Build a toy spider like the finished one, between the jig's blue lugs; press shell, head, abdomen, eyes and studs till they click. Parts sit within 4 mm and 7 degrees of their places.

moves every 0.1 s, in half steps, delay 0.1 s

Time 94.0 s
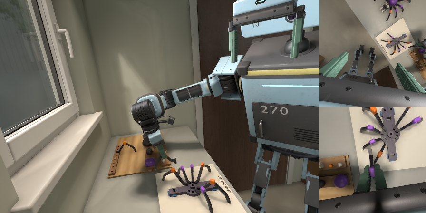C516 R497598400524597510537500407011e501556469 L559509353500600500426500567110e622490327

R558502416498408501500e486464396
R558512416500408500500e494468395
R552526418500412500500e506482397
R545552432497426499500e514510413
R533568447497444499500e517526438
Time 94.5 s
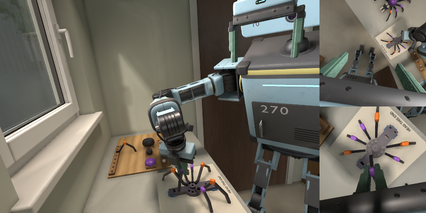C516 R511604378509597525594500465011e501551441 L559509353500600500426500567110e622490327

R519560471500466500500e514526463
R508536488498486501500e508514486
R503516497
R500504500
hold
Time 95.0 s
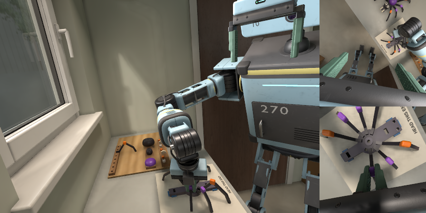C516 R514613374505597525598500480011e503555436 L559509354500600500426500567110e622490327

hold
R500500500
R502504499
R502508499
R502510499
R500510500
